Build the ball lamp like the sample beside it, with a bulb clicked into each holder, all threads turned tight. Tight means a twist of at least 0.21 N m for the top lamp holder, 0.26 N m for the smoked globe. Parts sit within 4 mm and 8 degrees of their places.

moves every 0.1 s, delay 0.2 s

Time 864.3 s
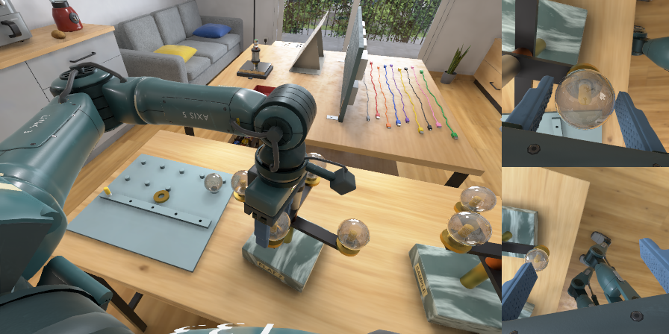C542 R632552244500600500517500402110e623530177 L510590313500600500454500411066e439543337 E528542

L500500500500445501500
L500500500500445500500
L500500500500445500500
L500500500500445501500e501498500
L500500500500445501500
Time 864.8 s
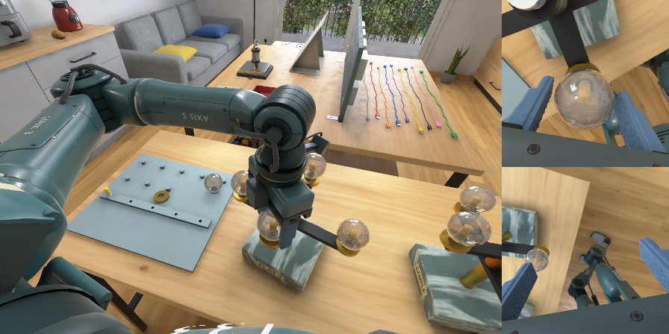C542 R632553244500600500517500402110e623530177 L510590313500600500553500415066e439544337 E528542

L500500500501445500500
L500500500500445500500
L500500500500445501500e500498501
L500500500500445501500
L500499500500449501500
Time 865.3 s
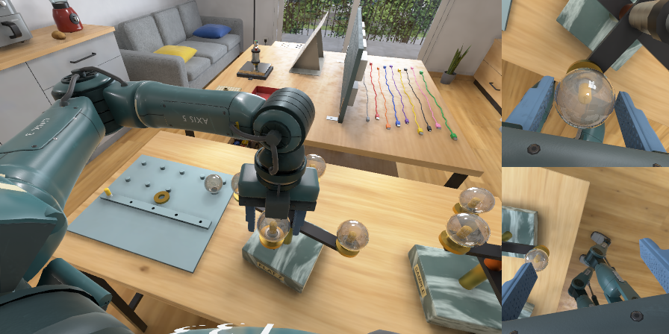C542 R632553244500600500517500402110e623530176 L510591313500600500600500501066e439544337 E528542

L500499500500468500500
hold
L500500500500498500500
L500500500
hold
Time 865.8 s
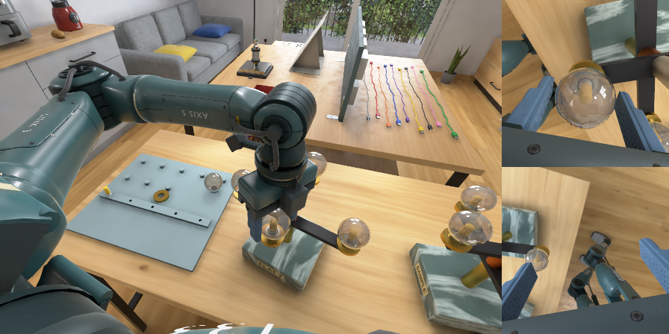C542 R632552244500600500517500402110e623529177 L510589313500600500582500557066e439542337 E528542

L500500500500502500488
L500500500500507500500
L500500500500515500500
L500500500500531500500
L500500500500545500495
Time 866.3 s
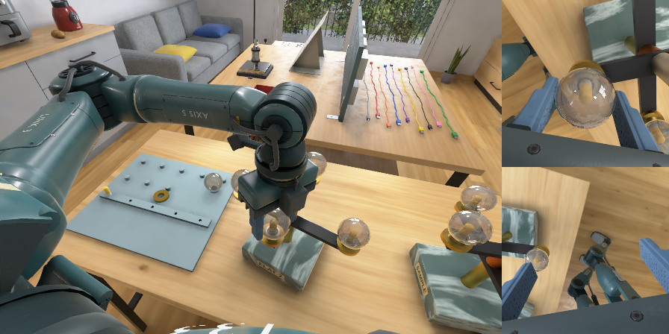C542 R632552244500600500517500402110e623529177 L510589313500600500586500551057e439542337 E528542

L500500500500551499500e501498499
L500500500500552499500
L501500500500552499500
L501500500500552499500
L501500500499552499500
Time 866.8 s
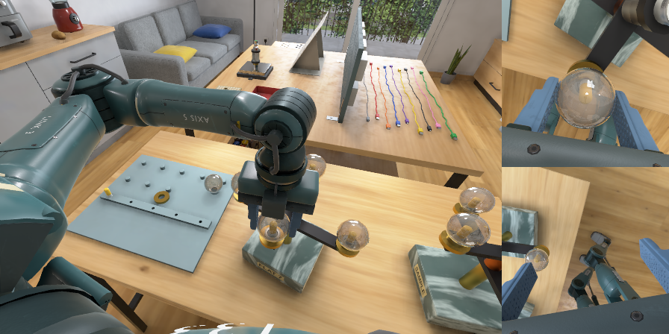C542 R632553244500600500517500402110e623530177 L510591313499600500595501469057e439543337 E528542

L501500500499552499500
L501500500499552499500
L501500500499550498500
L501500500499538498500e499498499
L501500499499525499500
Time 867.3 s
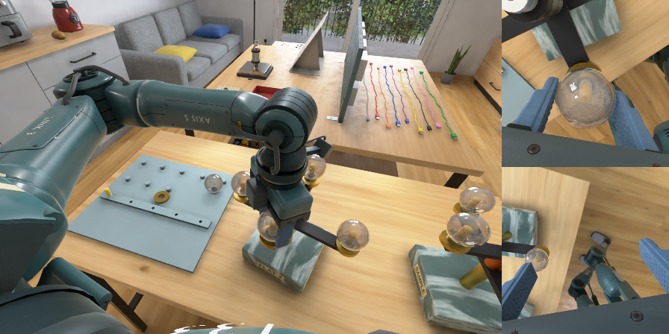C542 R632553244500600500517500402110e623530177 L510591313499600501528501404057e439544337 E528542

L501500499499518500500
L501500499499517500500
L501500499499517499500
L501500499499520499500
L501500499499532500500
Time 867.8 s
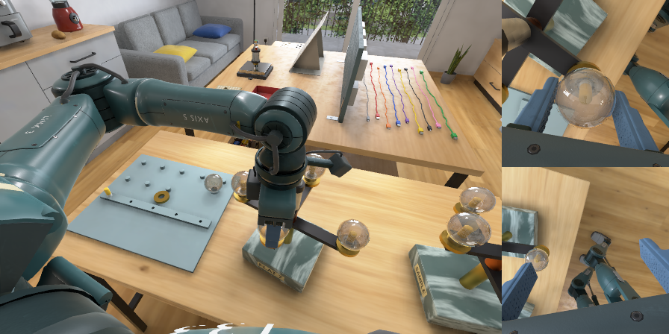C542 R632553244500600500517500402110e623530177 L510591313499600501484501401057e439543337 E528542

L501500499499544500500
L501500499499551500500
L501500499498552500500
L501500499499552500500e501498500
L501500499499552500500
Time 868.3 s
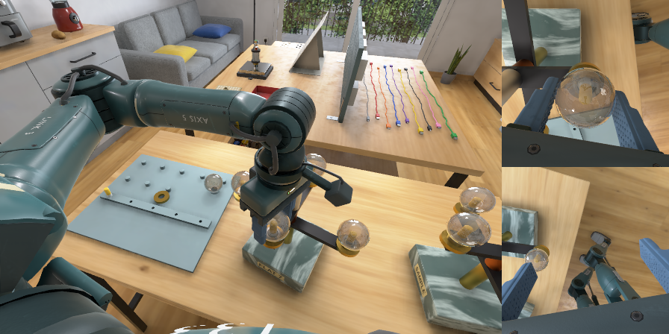C542 R632553244500600500517500402110e623530176 L510591313500600501423501437057e439544337 E528542

L501500499499552500500
L501500499499550500500
L500500499500539500500
L500500499500526500500
L500500499500520500500
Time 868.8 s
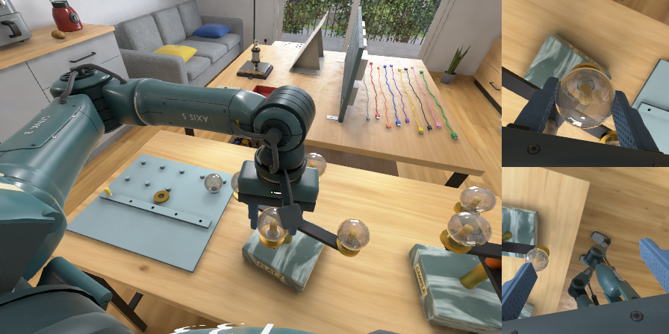C542 R632552244500600500517500402110e623530177 L510591313500600500403500524057e439543337 E528542

L500500499500518500500
L500500499499513500500
L500500500500499500500
hold
hold
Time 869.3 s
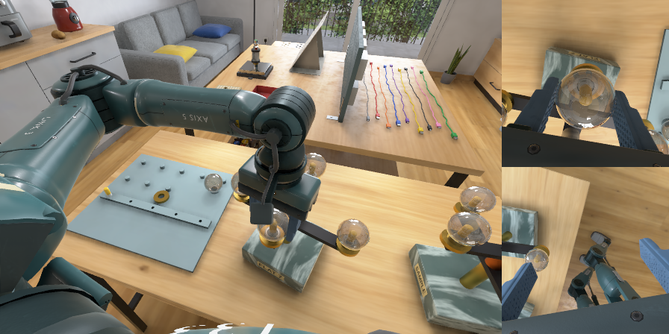C542 R632552244500600500517500402110e623530177 L510591313500600500415500552056e439544337 E528542

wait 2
L500500500500502500504
L500500501500505500500
L500500501500506500500
L500500501500506500500
hold
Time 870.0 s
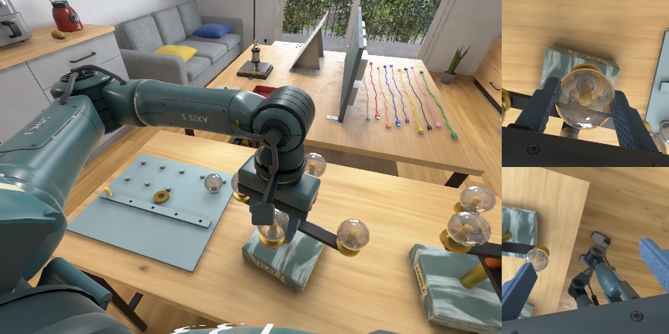C542 R632552244500600500517500402110e623530177 L510591313500600500414500551056e439544337 E528542

L500500500
hold
hold
L500500500500502500500
L500500500500504500500
L500500500500505500500
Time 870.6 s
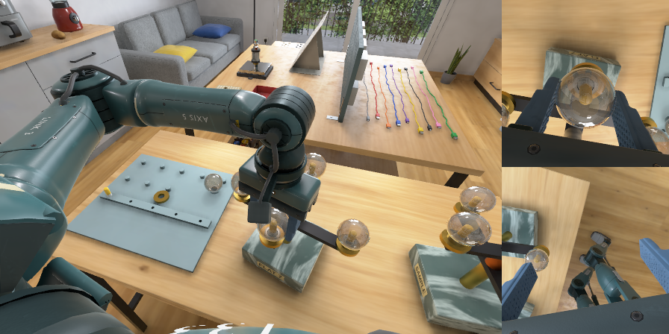C542 R632553244500600500517500402110e623530177 L510591313500600500417500555055e439544337 E528542

L500500500500504500500
L500500499500503500500
hold
hold
L500500500500502500500
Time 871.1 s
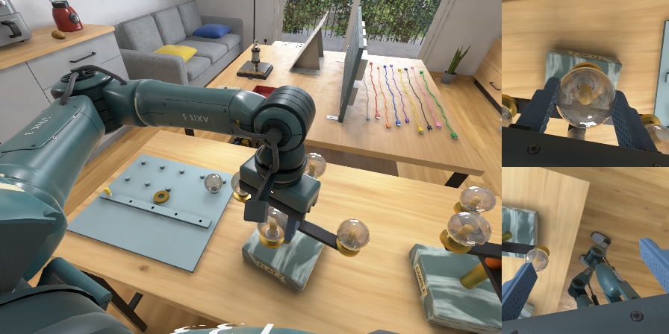C542 R632552244500600500517500402110e623530177 L510591313500600500420500560055e439544337 E528542

L500500500500504500506
L500500500500505500500
L500500500500504500500
L500500500500503500500
hold
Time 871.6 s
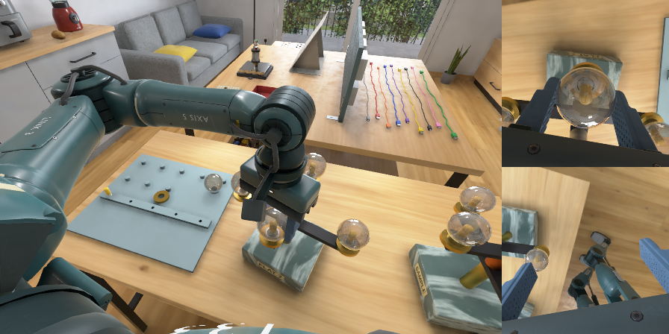C542 R632552244500600500517500402110e623530177 L510591313500600500422500563055e439544337 E528542

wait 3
L500500500500501500515
hold
L500499500
hold
hold
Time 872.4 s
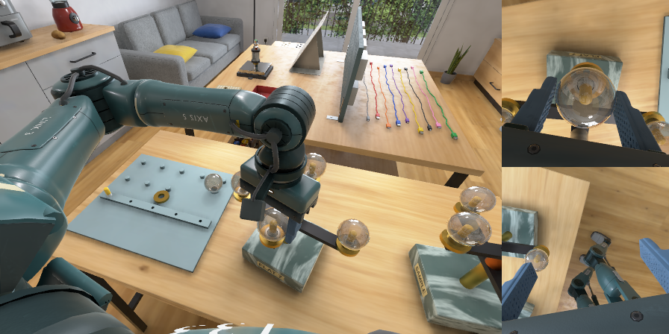C542 R632552244500600500517500402110e623530177 L510591313500600500423500564064e439544337 E528542

hold
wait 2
L500491500
L500481500
L500476499
L498475501500498500500
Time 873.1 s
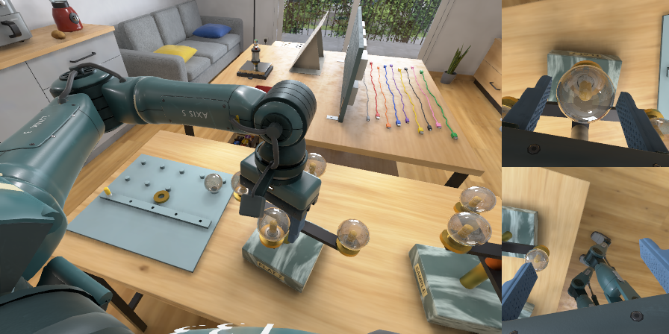C542 R632552244500600500517500402110e623530177 L510588313500600500423500564070e439543337 E528542

L490474507500487500500
L480475515500475500500
L472482520500468500500
L468492524500466501500
L466500525500466501500e459499486
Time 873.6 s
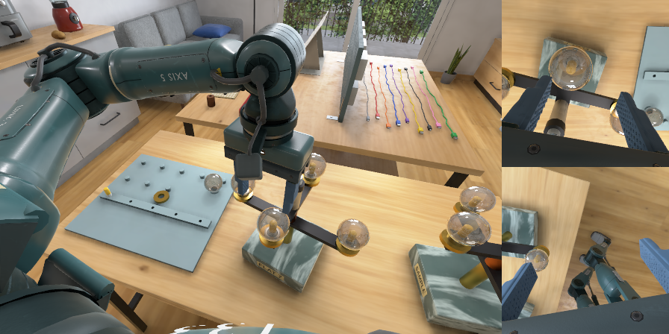C542 R632553244500600500517500402110e623530177 L504574317501600500410501543070e434537336 E528542

L466506525500465500500e460500483
L467511525500465500500
L468515524500466501500
L470519523500466501500
L472523522500466500500
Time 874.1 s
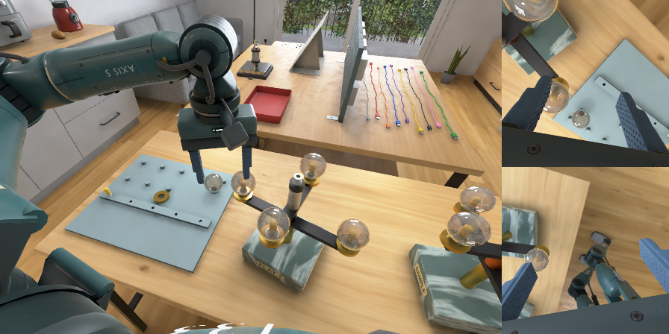C542 R632553244500600500517500402110e623530177 L486576331501600500402501479070e413537328 E528542

L473525522501466500500
L474526522501465500500
L475528521500465500500
L475529520500466500500
L475528520500466500500
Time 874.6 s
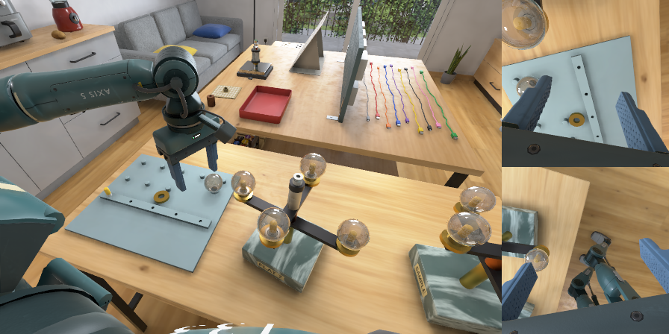C542 R632553244500600500517500402110e623530177 L471590343500600500435500424070e400541319 E528542

L475528520500466501500
L475529520500466501500
L475528520500465500500
L474527521501465500500
L474527521501466500500
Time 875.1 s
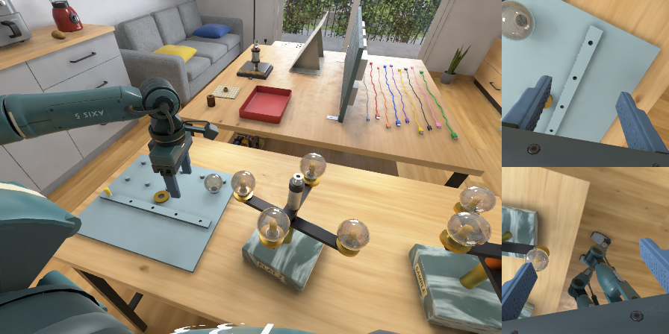C542 R632553244500600500517500402110e623530177 L457605354500600500495500400070e394543313 E528542

L474526522500466500500
L473525522500465500500
L473525522501466500500
L473524522501467500500e502502502
L475520520500470500500e505500506
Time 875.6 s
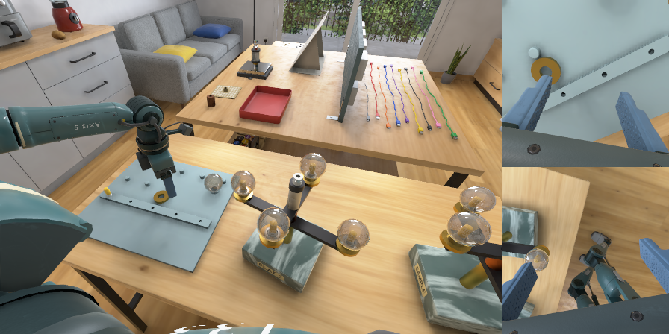C542 R632553244500600500517500402110e623530177 L443620366500600500557500418070e393545312 E528542

L480515517500475501500e505503505
L488509509501485501500
hold
hold
hold
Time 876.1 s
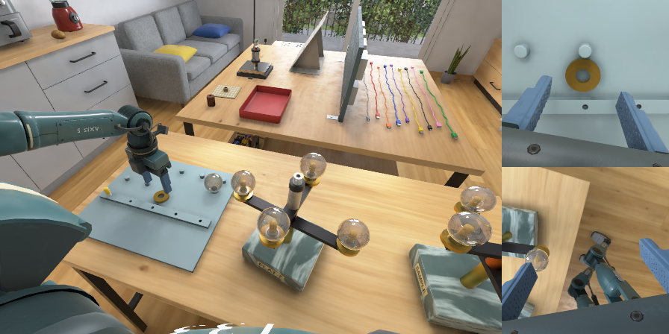C542 R632552244500600500517500402110e623530177 L432628374500600500586500449070e395546313 E528542

L499513501499501500490
L498526501
L499529500500500500500
L500524500
L500514500
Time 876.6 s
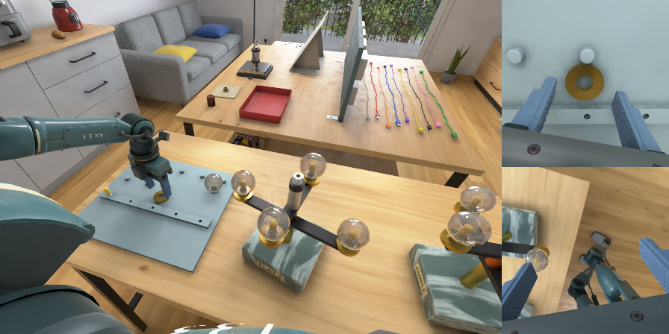C542 R632552244500600500517500402110e623530177 L432635374500600500586500449060e396548315 E528542

hold
hold
hold
L500500500500500500480
hold
hold
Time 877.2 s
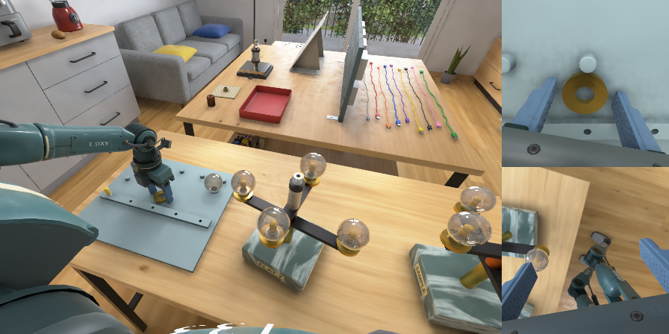C542 R632552244500600500517500402110e623530177 L432640374500600500586500449060e398550316 E528542

hold
hold
L500500500500500500492
L502493499
L504482498500499500500
L511471493500498500500
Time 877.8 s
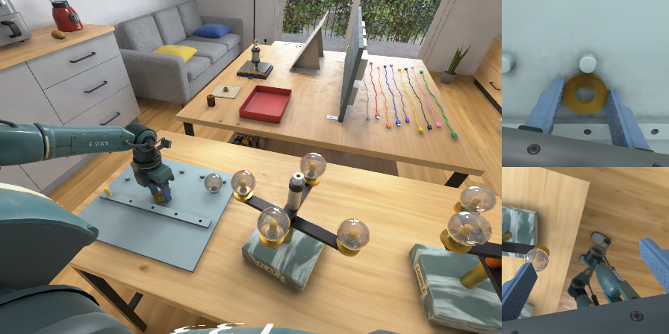C542 R632552244500600500517500402110e623530177 L432640374500600500586500449045e398550316 E528542

L523463486500496499500
L532458481500495500500
L536457479499495500500
L538457478499494500500
L538458477499494500500
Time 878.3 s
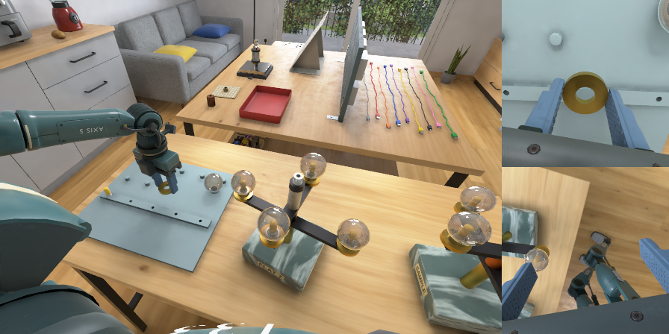C542 R632552244500600500517500402110e623530177 L443622367500600501589500454045e394546313 E528542

L539459477499495500500
L540459477499495500500e512493513
L541460477500494500500e516491516
L541462476500494500500
L543463476499495500500
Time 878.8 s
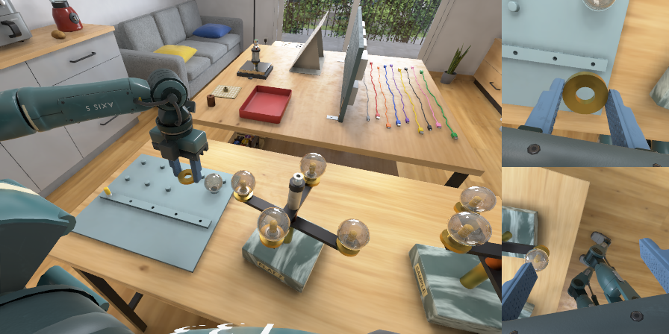C542 R632552244500600500517500402110e623530177 L464599355500600500593500464045e397543316 E528542

L544464476499495500500
L546467477500494500500
L547470476500494500500
L548473476500494500500
L548476478500495499500
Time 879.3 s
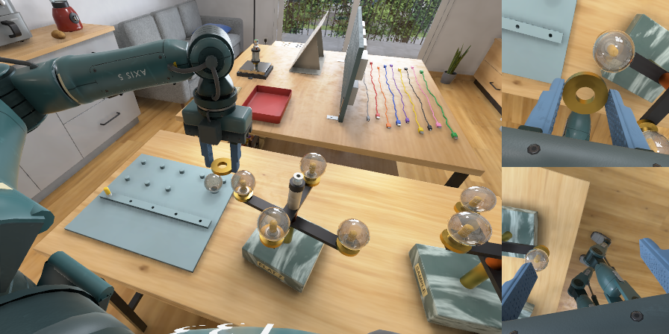C542 R632552244500600500517500402110e623530177 L488580341500600500597500474045e412539328 E528542

L543481480499496499500
L534486484499496500500
L522491490500497500500
L510496495
hold
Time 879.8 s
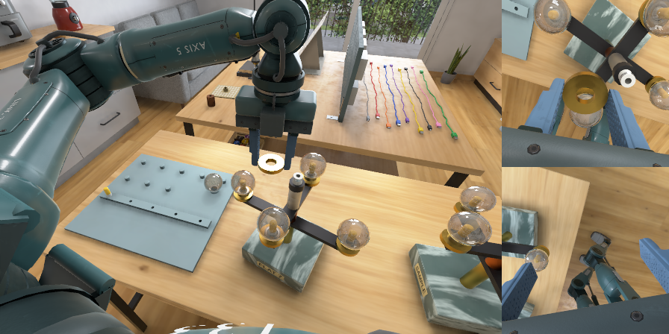C542 R632552244500600500517500402110e623530177 L510569331500600500598500482045e436533336 E528542

hold
hold
hold
L508502502e506498501
L516505503e514498502
L522509504
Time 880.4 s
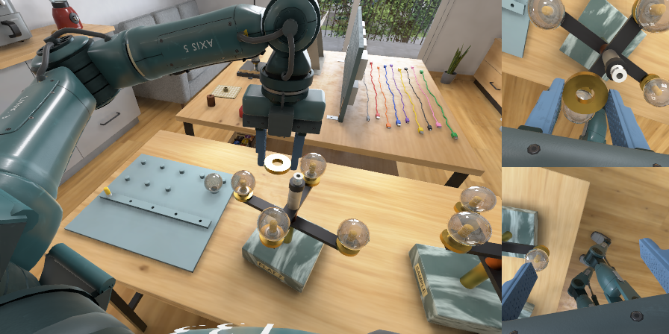C542 R632552244500600500517500402110e623530177 L511568330500600500598500482045e438533337 E528542

L523512504
L516513503
L508513501
hold
L500502500
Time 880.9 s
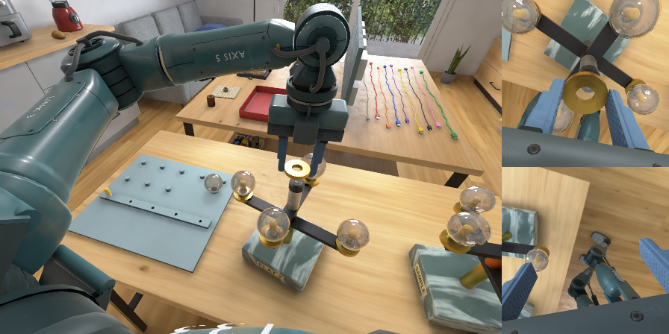C542 R632553244500600500517500402110e623530177 L521574332500600500598500482045e447534338 E528542

hold
L500500500
hold
L500502500
L500504500
L500505500
L500505500
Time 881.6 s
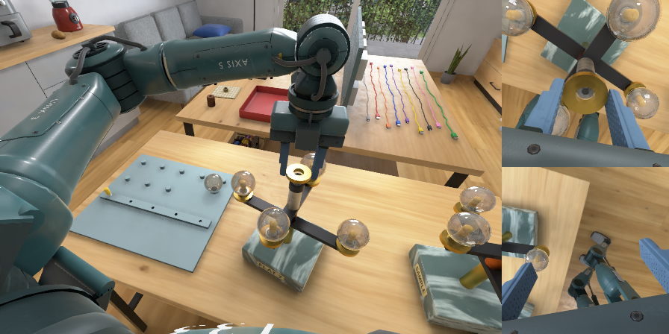C542 R632553244500600500517500402110e623530177 L522576332500600500598500482045e448535338 E528542

L500505500
L500505500
L500505500
L500505500
L500505500
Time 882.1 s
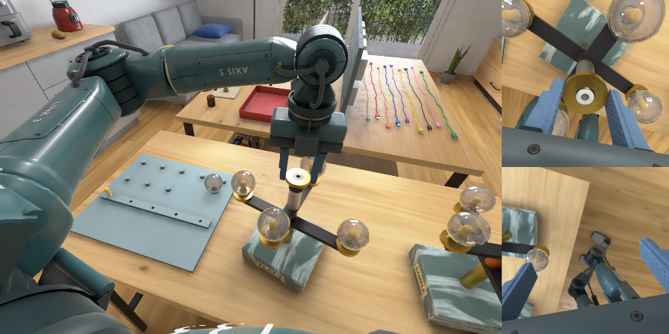C542 R632553244500600500517500402110e623530177 L522579332500600500598500482045e447537338 E528542

L500505500
hold
L500500500
hold
hold
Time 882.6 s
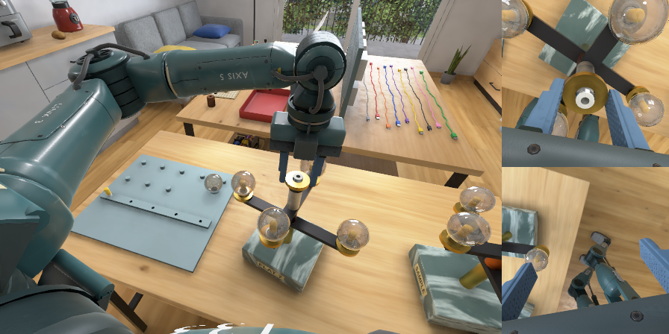C542 R632553244500600500517500402110e623530177 L522581332500600500598500483045e447537338 E528542

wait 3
L500500500500500500513
hold
hold
L500499500
hold
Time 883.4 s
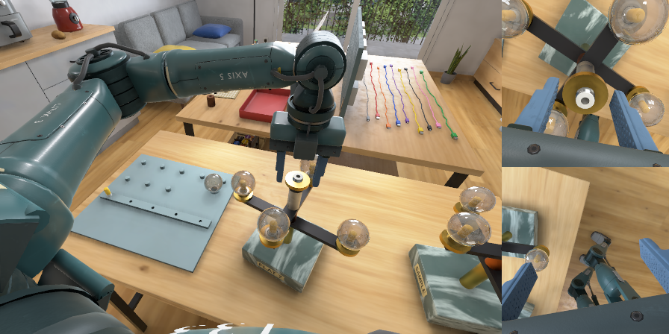C542 R632553244500600500517500402110e623530177 L522581332500600500598500482058e447537338 E528542

hold
hold
L500490500
L497480500500499500500
L484473504500495500500
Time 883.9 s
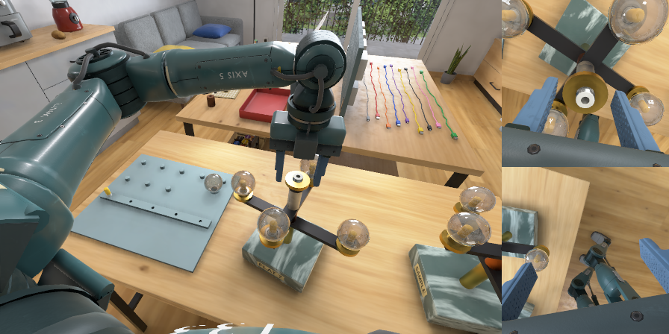C542 R632553244500600500517500402110e623530177 L522580332500600500598500482058e447537338 E528542

L468472509500490500500e470483496
L453478513500487500500e453481491
L445488514500486500500
L441496515500485500500
L441502516500485500500
